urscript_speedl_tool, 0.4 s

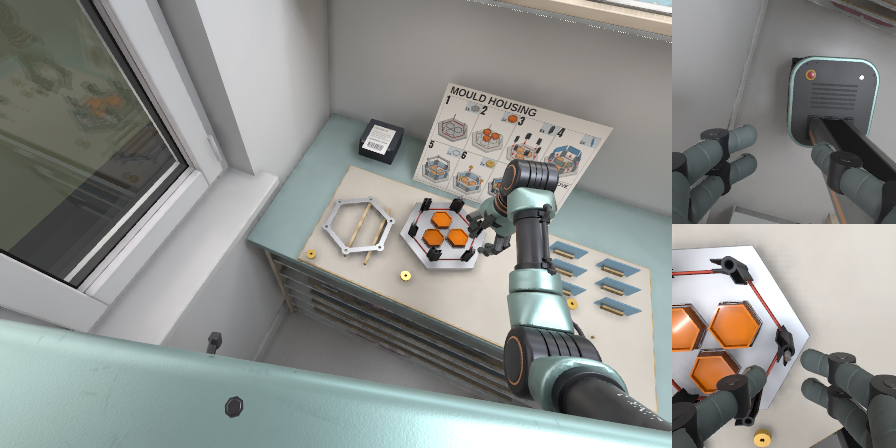R 353 693 370, 0 100 0, 50 0 -86, 24, tips 0 -21 146, 12 20 147, -12 20 147. L -226 719 48, 0 100 0, 99 0 -15, 38, tips 0 28 146, 12 -27 147, -12 -27 147. Base. Camera 826, 0 86 52, 100 0 0

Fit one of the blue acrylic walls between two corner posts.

speedl(in_tool([-0.002, 0.003, -0.002, 0.00, 0.00, 0.00]), a=5) # right
rq_move(206) # right
set_thumb([0.000, 0.000, 0.000]) # right
set_index([0.000, 0.000, 0.000]) # right
set_middle([0.000, 0.000, 0.000]) # right
speedl(in_tool([-0.003, 0.000, 0.000, 0.00, 0.00, 0.00]), a=5) # left
rq_move(177) # left
set_thumb([0.000, 0.000, 0.000]) # left
set_index([0.000, 0.000, 0.000]) # left
set_middle([0.000, 0.000, 0.000]) # left
set_base([0.013, -0.005, 0.087])
